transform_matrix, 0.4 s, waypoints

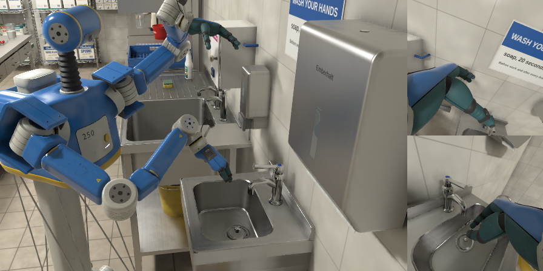R 579 105 1059, 27 37 -89, 81 -59 0, 0, tips 15 35 124, 16 57 126, 7 44 74. L 488 263 1463, 72 -46 -51, -51 -86 5, 96, tips 15 12 123, 21 -106 124, 4 -106 125. Base. Camera 959 -894 1734, -38 82 -44, 91 42 0
right matrix: 0.528 0.806 0.270 0.579 0.716 -0.593 0.370 0.105 0.458 -0.002 -0.889 1.059; gripper: 0.000; thumb: 0.015 0.035 0.124; index: 0.016 0.057 0.126; middle: 0.007 0.044 0.074
left matrix: 0.461 -0.512 0.724 0.488 -0.225 -0.857 -0.463 0.263 0.858 0.051 -0.511 1.463; gripper: 0.096; thumb: 0.015 0.012 0.123; index: 0.021 -0.106 0.124; middle: 0.004 -0.106 0.125
base: 0.000 0.000 0.000

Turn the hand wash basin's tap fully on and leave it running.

right matrix: 0.456 0.839 0.295 0.612 0.706 -0.543 0.455 0.143 0.542 0.001 -0.840 1.128; thumb: 0.016 0.047 0.120; index: 0.018 0.046 0.121; middle: 0.007 0.044 0.071
left matrix: 0.461 -0.512 0.724 0.488 -0.226 -0.857 -0.462 0.263 0.858 0.050 -0.511 1.463
